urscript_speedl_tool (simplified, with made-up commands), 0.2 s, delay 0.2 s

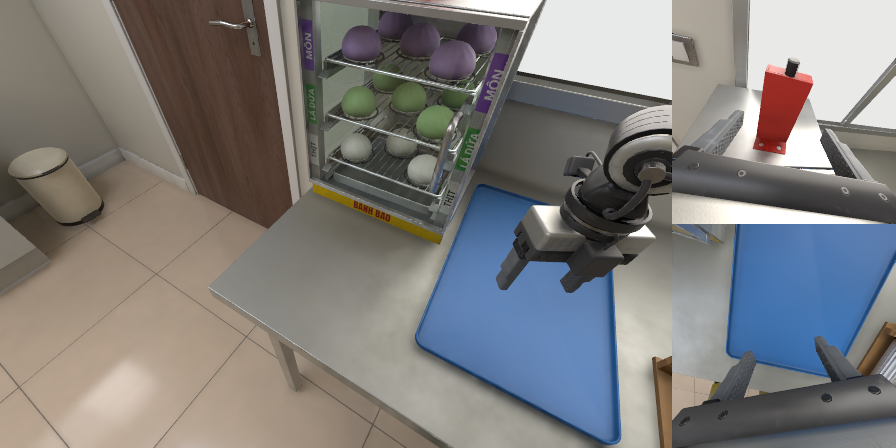R 276 357 226, 0 100 0, 100 0 -5, 79. L 83 -43 465, 61 35 71, 76 -2 -64, 102. Base. Head 3 47. Camera 490, 0 73 68, 100 0 0

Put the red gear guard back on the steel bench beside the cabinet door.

right: speedl(in_tool([0.000, 0.000, 0.000, 0.00, 0.00, 0.00]), a=5)
right: rq_move(73)
left: speedl(in_tool([0.018, -0.003, 0.012, 0.01, -0.01, 0.02]), a=5)
left: rq_move(19)
set_base([0.000, 0.000, 0.00])
set_head([0.00, 0.00])
